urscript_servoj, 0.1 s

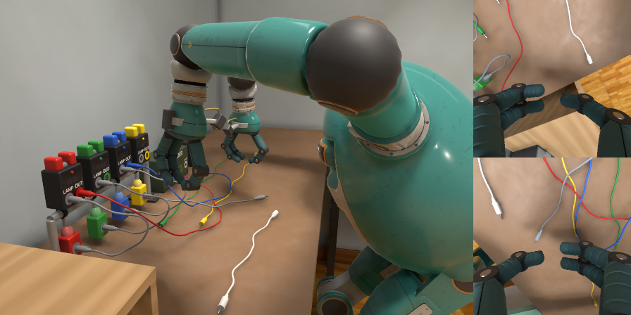R joints 128 47 -79 120 106 -92 125, 368 -45 113, -3 -14 -99, 91 -42 3, 19, tips 0 -19 129, 12 18 130, -12 18 131. L joints 139 99 -93 122 102 -91 7, 448 329 181, 12 10 -99, -73 69 -2, 19, tips 0 19 130, 12 -18 131, -12 -18 131. Torso joints 346. Base. Camera 278 916 414, 11 -95 -29, -99 -12 0
servoj([2.2383, 0.8276, -1.3760, 2.0978, 1.8475, -1.6095, 2.1848]) # right
rq_move(216) # right
set_thumb([0.000, -0.019, 0.129]) # right
set_index([0.012, 0.018, 0.130]) # right
set_middle([-0.012, 0.018, 0.131]) # right
servoj([2.4231, 1.7361, -1.6224, 2.1242, 1.7852, -1.5923, 0.1183]) # left
rq_move(216) # left
set_thumb([0.000, 0.019, 0.130]) # left
set_index([0.012, -0.018, 0.131]) # left
set_middle([-0.012, -0.018, 0.131]) # left
set_torso([0.346])
set_base([0.000, 0.000, 0.0000])

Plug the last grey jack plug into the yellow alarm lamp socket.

servoj([2.2343, 0.8596, -1.3764, 2.1522, 1.8781, -1.5776, 2.3770]) # right
set_thumb([0.000, -0.019, 0.130]) # right
servoj([2.4233, 1.7355, -1.6222, 2.1247, 1.7852, -1.5929, 0.1193]) # left
set_index([0.012, -0.017, 0.131]) # left
